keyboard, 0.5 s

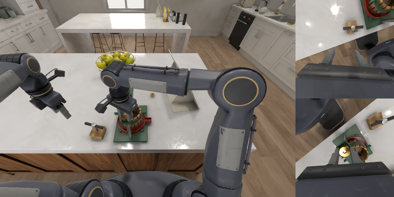R -99 439 300, 0 100 -1, -86 0 51, 32. L -363 406 295, 0 100 0, 90 0 -44, 60. Base. Head 0 47. Camera 682, 0 73 68, 100 0 0

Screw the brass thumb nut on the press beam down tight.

R> e64 x32
